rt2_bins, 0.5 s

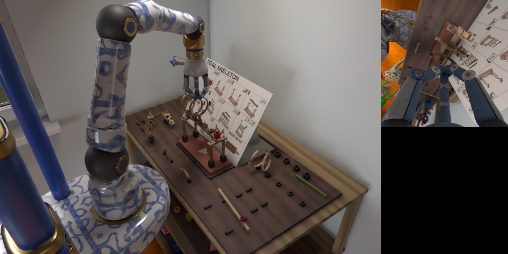R 483 142 289, 0 0 -100, 99 -14 0, 2, tips 0 -9 146, 7 4 147, -9 5 146. Base. Camera -122 -633 833, 48 66 -57, 78 -62 -6

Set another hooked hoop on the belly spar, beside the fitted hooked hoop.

0 128 128 118 126 129 126 255 128 128 128 128 128 128 127 128 129 128 128 128
